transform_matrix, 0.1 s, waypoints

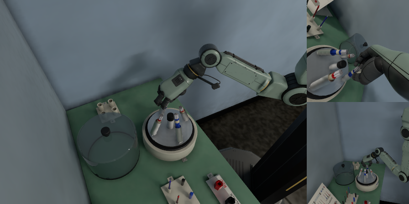R 546 72 1020, 28 -18 -94, 65 76 5, 25, tips 19 34 148, 31 77 150, 8 79 149, -14 50 71. Base. Camera 448 626 1669, 18 -63 -76, -97 -26 -2
matrix: -0.703 0.651 0.285 0.546 0.628 0.757 -0.181 0.072 -0.333 0.052 -0.941 1.020; gripper: 0.025; thumb: 0.019 0.034 0.148; index: 0.031 0.077 0.150; middle: 0.008 0.079 0.149; ring: -0.014 0.050 0.071
base: 0.000 0.000 0.000

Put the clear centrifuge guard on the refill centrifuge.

matrix: -0.699 0.650 0.297 0.546 0.628 0.757 -0.179 0.072 -0.341 0.061 -0.938 1.020; gripper: 0.028; thumb: 0.019 0.032 0.149; index: 0.030 0.080 0.150; middle: 0.008 0.080 0.150; ring: -0.013 0.049 0.077
base: 0.000 0.000 -0.001
